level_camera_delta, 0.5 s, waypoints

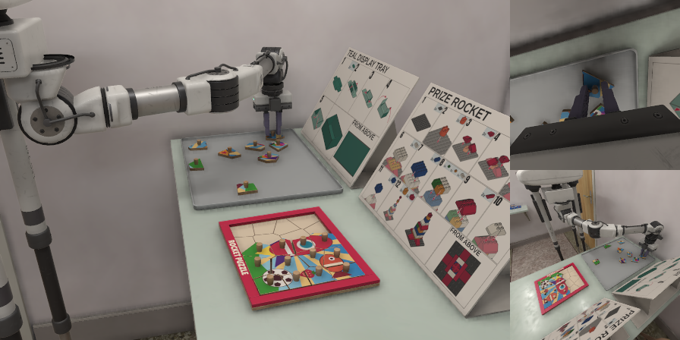R 44 497 1417, 1 100 0, 98 -1 19, 24. Base. Camera 526, -1 41 91, 100 2 0

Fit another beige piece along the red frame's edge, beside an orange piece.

R500500500500500500476 B500500500
